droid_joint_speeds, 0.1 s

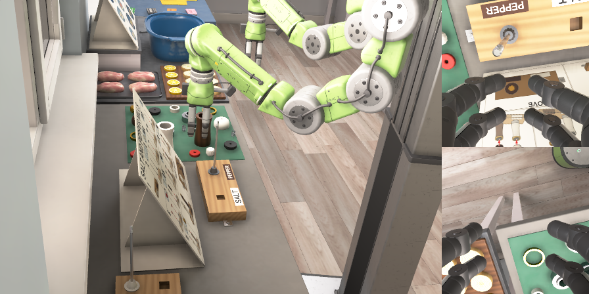R joints 50 -27 74 64 122 145 -18, 319 -483 188, 0 0 -100, 0 100 0, 60, tips 18 -38 146, 18 38 147, -18 38 147, -18 -38 147. L joints -27 2 39 75 115 154 54, 469 1 174, 0 0 -100, -3 100 0, 20, tips 18 19 146, 18 -17 146, -18 -17 146, -18 17 146. Torso joints 794. Base. Camera 413 1271 887, -1 -86 -51, -100 -4 8

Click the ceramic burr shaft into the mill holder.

[0.01, -0.01, 0.01, 0.01, 0.00, 0.00, -0.01, 0.52, 0.000, 0.000, 0.000, 0.000, 0.000, 0.000, 0.000, 0.000, 0.000, 0.000, 0.000, 0.000, 0.49, -0.36, 0.83, -0.32, -0.42, 0.48, -0.81, 0.84, 0.000, 0.000, 0.000, 0.000, 0.000, 0.000, 0.000, 0.000, 0.000, 0.000, 0.000, 0.000, 0.000, 0.000, 0.000, 0.00]
